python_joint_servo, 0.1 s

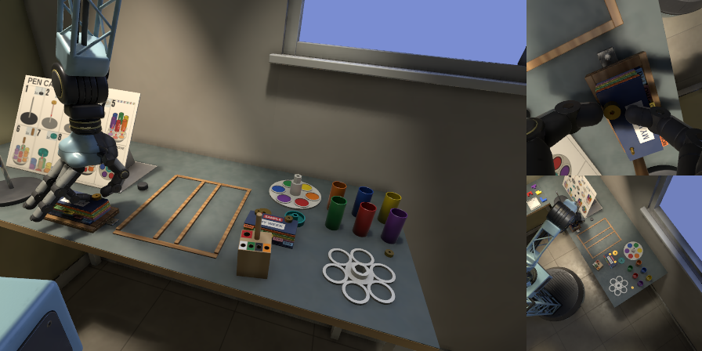R joints 13 51 33 113 -44 31 -91, 624 155 854, -6 6 -100, -77 63 8, 24, tips 0 -25 158, 30 124 157, 0 23 160, -30 122 159. Torso joints 581. Camera 55 -239 1268, 88 -4 -48, 1 -100 9
arm.servo_j([0.223, 0.892, 0.575, 1.972, -0.761, 0.548, -1.586])
arm.gripper.move(0.024)
arm.move_thumb(0.000, -0.025, 0.158)
arm.move_index(0.030, 0.124, 0.157)
arm.move_middle(0.000, 0.023, 0.160)
arm.move_ring(-0.030, 0.122, 0.159)
torso.move(0.581)

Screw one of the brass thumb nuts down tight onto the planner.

arm.servo_j([0.269, 0.933, 0.662, 1.957, -0.880, 0.646, -1.935])
arm.move_ring(-0.030, 0.125, 0.156)
